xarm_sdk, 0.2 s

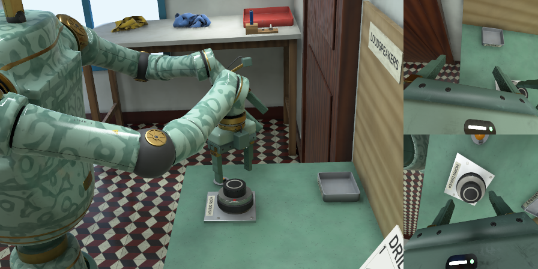R 495 57 905, -1 -2 -100, 77 64 -2, 80. L 567 257 957, 69 -11 -72, -16 -99 0, 110. Base. Camera 533 -964 1490, -10 90 -43, 99 7 -7
right.set_servo_cartesian([494.9, 57.2, 905.1, -179.1, 0.6, 129.9])
right.set_gripper_position(618)
left.set_servo_cartesian([567.2, 257.3, 956.6, 179.9, -44.2, -9.2])
left.set_gripper_position(850)
base.move(0.0, 0.0, 0.0)

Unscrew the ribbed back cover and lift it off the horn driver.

right.set_servo_cartesian([495.3, 57.3, 892.6, -179.5, 0.2, 129.4])
right.set_gripper_position(580)
left.set_servo_cartesian([567.2, 257.4, 956.6, 179.9, -44.2, -9.2])
base.move(0.2, -0.2, 0.0)
